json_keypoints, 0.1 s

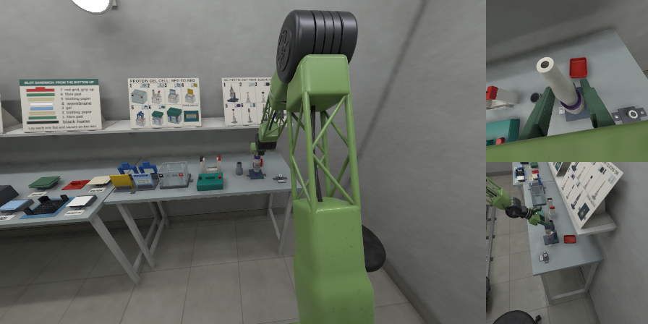R 920 1 976, 77 0 -64, 0 -100 0, 46. Base. Camera 30 185 1447, 85 -9 -52, -11 -99 0
{"arm": {"points": [827.9, 0.7, 1053.1, 919.9, 33.8, 976.1, 920.0, -32.3, 976.1]}, "base": [0.0, 0.0, 0.000]}

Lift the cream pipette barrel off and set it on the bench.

{"arm": {"points": [827.9, 0.6, 1053.1, 919.9, 18.3, 976.2, 920.0, -16.8, 976.1]}, "base": [0.2, 0.1, 0.000]}
